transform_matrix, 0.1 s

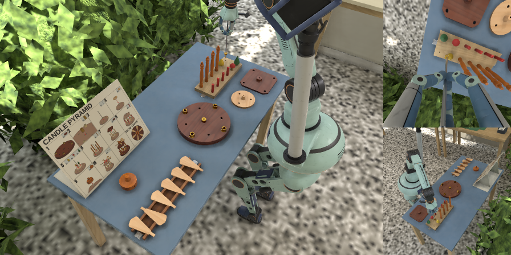R 459 -282 229, 0 0 -100, 19 98 0, 0, tips 0 -9 146, 4 3 145, -8 6 146. Base. Camera -169 1067 1186, 34 -55 -76, -84 -54 1
matrix: -0.982 0.190 0.003 0.459 0.190 0.982 -0.003 -0.282 -0.004 -0.002 -1.000 0.229; gripper: 0.000; thumb: 0.000 -0.009 0.146; index: 0.004 0.003 0.145; middle: -0.008 0.006 0.146
base: 0.000 0.000 0.000

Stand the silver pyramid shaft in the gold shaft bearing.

matrix: -0.998 0.064 0.011 0.443 0.064 0.998 -0.004 -0.226 -0.011 -0.004 -1.000 0.247; thumb: 0.000 -0.003 0.143; index: 0.001 0.000 0.143; middle: -0.001 0.000 0.142
